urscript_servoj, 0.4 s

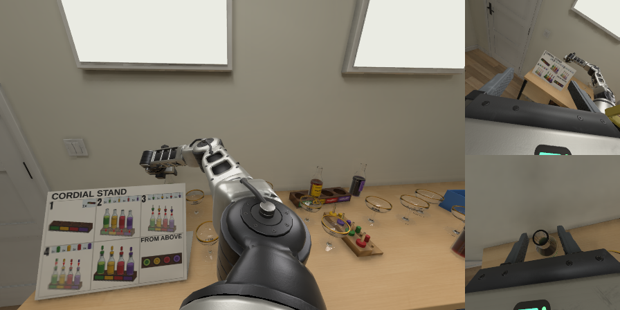R joints 95 66 -114 54 -126 60 82, 497 -719 183, 19 -72 -67, -97 -25 0, 58. L joints 115 84 -59 112 -45 68 3, 343 237 569, 52 -78 -33, -78 -60 19, 110. Torso joints 482. Base. Head -80 21. Camera 57 -91 545, 17 -92 -35, -98 -18 0
servoj([1.6583, 1.1439, -1.9888, 0.9498, -2.2046, 1.0454, 1.4378]) # right
rq_move(120) # right
servoj([2.0117, 1.4599, -1.0355, 1.9589, -0.7935, 1.1949, 0.0502]) # left
rq_move(0) # left
set_torso([0.482])
set_base([0.000, 0.000, 0.0000])
set_head([-1.3907, 0.3602])

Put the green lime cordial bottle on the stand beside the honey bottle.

servoj([1.6580, 1.1422, -1.9885, 0.9474, -2.2047, 1.0451, 1.4366]) # right
rq_move(216) # right
set_base([0.000, 0.000, 0.0001])
